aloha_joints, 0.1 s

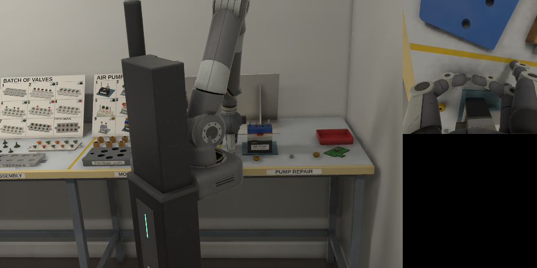R joints 5 17 46 139 -31 27 -4, 349 249 817, 7 12 -99, 52 84 14, 11, tips 0 -19 157, 30 95 176, 0 14 159, -30 95 176. Torso joints 662. Base. Camera -698 -1167 1521, 51 79 -33, 83 -56 -5
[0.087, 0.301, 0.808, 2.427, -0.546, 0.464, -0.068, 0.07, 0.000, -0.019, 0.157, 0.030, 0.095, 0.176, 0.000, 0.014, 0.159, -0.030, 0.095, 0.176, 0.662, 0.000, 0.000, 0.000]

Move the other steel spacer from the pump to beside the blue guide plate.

[0.042, 0.318, 0.762, 2.435, -0.584, 0.430, -0.015, 0.00, 0.000, -0.015, 0.155, 0.030, 0.095, 0.176, 0.000, 0.007, 0.156, -0.030, 0.095, 0.175, 0.662, 0.000, 0.000, 0.000]
